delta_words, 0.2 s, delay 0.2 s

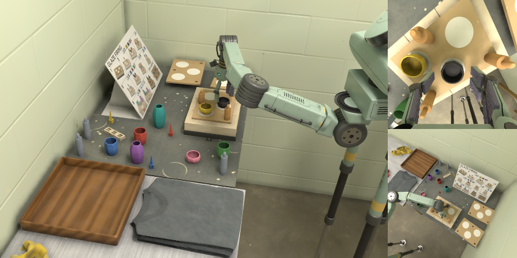R 161 1030 1671, 0 100 0, 71 0 70, 77. Base. Camera 1158, 2 59 81, 100 -3 0

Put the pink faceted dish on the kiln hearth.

R left 35 up 41 near 51 ccw 1 B500500500
